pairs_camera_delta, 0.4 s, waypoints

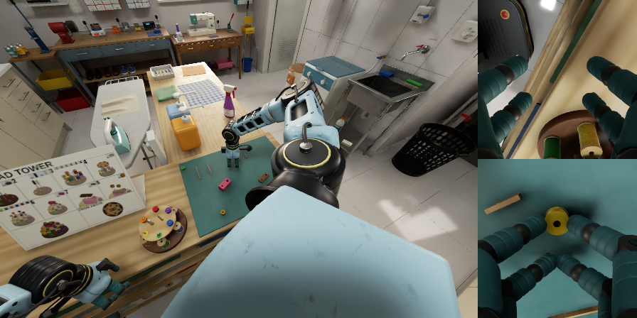R -30 24 833, -1 63 77, 5 77 -63, 15, tips 19 -16 130, 19 15 131, -19 6 127, -19 -7 127. L -375 372 479, 0 64 77, -78 -48 40, 48, tips 19 32 131, 19 -32 131, -19 -32 131, -19 32 131. Base. Head -60 50. Camera 684, 0 -63 -77

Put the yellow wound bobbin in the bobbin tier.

R: position x=-91 y=+36 z=-106 rotation rx=+0.1 ry=-7.4 rz=-9.4 grip=-15 thumb thumb_x=+0 thumb_y=+8 thumb_z=-3 index index_x=+0 index_y=-13 index_z=-5 middle middle_x=+0 middle_y=-3 middle_z=-1 ring ring_x=+0 ring_y=+2 ring_z=-1 | L: position x=+0 y=+0 z=+0 grip=-1 thumb thumb_x=+0 thumb_y=+0 thumb_z=+0 index index_x=+0 index_y=+0 index_z=+0 middle middle_x=+0 middle_y=+0 middle_z=+0 ring ring_x=+0 ring_y=+1 ring_z=+0 | head pan=+0.1 tilt=+0.0
